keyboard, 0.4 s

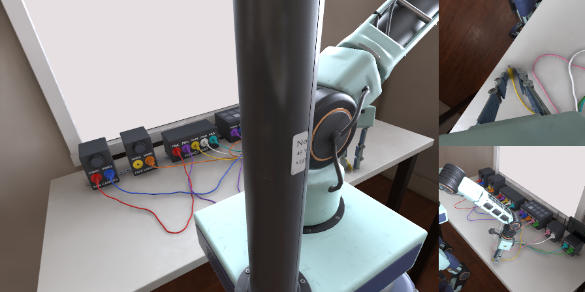R 380 499 692, -5 97 -26, -98 0 20, 27. Base. Camera 1303, -5 50 87, 100 10 0

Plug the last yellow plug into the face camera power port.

> x27
